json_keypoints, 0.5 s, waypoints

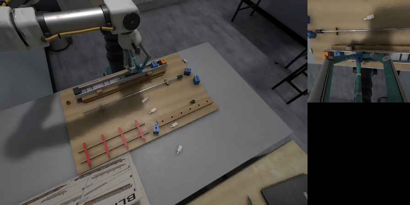R 363 9 75, 1 15 -99, -50 -86 -14, 21, tips 0 -15 199, 16 10 199, -14 8 199. Base. Camera 819 -149 607, -43 23 -87, 43 90 3
{"arm": {"points": [362.0, -8.9, 193.8, 373.6, 26.5, 78.0, 353.3, -8.2, 72.5], "thumb": [0.0, -15.1, 198.9], "index": [15.5, 10.3, 199.1], "middle": [-14.2, 7.9, 199.0]}, "base": [0.0, 0.0, 0.000]}

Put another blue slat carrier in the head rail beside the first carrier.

{"arm": {"points": [361.6, -9.9, 192.1, 369.9, 17.9, 75.0, 357.1, -4.0, 71.7], "thumb": [1.0, -4.4, 195.3], "index": [1.1, -0.2, 193.3], "middle": [-3.5, 1.3, 194.9]}}
